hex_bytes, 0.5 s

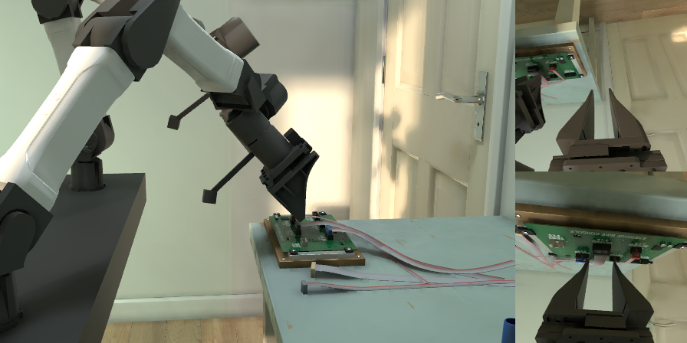R 66 289 1017, 68 73 7, -10 0 99, 36. L -18 205 1191, 61 79 3, -7 1 100, 23. Camera 348, 0 21 98, 100 0 0

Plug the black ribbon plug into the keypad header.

7736A73CC8318F0845860800800800800800800B2C
